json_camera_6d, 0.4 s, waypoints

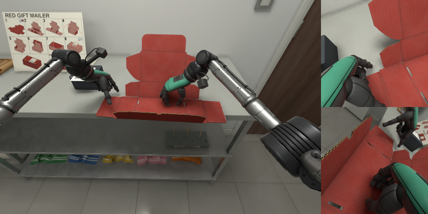R 52 -17 633, 0 71 71, -99 -7 8, 28, tips 14 25 124, 21 67 125, 4 70 125, -13 70 122, -27 73 109. L -199 -50 629, 37 80 47, -1 51 -86, 71, tips 15 12 123, 16 -106 124, 6 -43 75, -10 -40 66, -21 -39 60. Base. Head 0 38. Camera 1323, 0 -72 -69
{"right": {"position": [0.052, -0.017, 0.633], "rotation": [-0.109, 0.702, -0.704, -0.994, -0.074, 0.079], "gripper": 0.028, "thumb": [0.014, 0.025, 0.124], "index": [0.021, 0.067, 0.125], "middle": [0.004, 0.070, 0.125], "ring": [-0.013, 0.070, 0.122], "little": [-0.027, 0.073, 0.109]}, "left": {"position": [-0.199, -0.050, 0.629], "rotation": [0.931, -0.310, -0.192, -0.009, 0.508, -0.862], "gripper": 0.071, "thumb": [0.015, 0.012, 0.123], "index": [0.016, -0.106, 0.124], "middle": [0.006, -0.043, 0.075], "ring": [-0.010, -0.040, 0.066], "little": [-0.021, -0.039, 0.060]}, "base": [0.000, 0.000, 0.000], "head": [0.000, 0.665]}

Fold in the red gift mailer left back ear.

{"right": {"position": [0.054, -0.005, 0.644], "rotation": [-0.113, 0.694, -0.711, -0.994, -0.082, 0.078], "gripper": 0.030, "thumb": [0.015, 0.024, 0.125], "index": [0.021, 0.069, 0.125], "middle": [0.004, 0.070, 0.126], "ring": [-0.013, 0.070, 0.122], "little": [-0.027, 0.073, 0.109]}, "left": {"position": [-0.198, -0.033, 0.645], "rotation": [0.931, -0.312, -0.191, -0.006, 0.508, -0.861], "gripper": 0.071, "thumb": [0.015, 0.012, 0.123], "index": [0.015, -0.106, 0.124], "middle": [0.006, -0.043, 0.075], "ring": [-0.010, -0.040, 0.067], "little": [-0.021, -0.039, 0.060]}, "base": [0.000, 0.000, 0.000], "head": [-0.001, 0.664]}
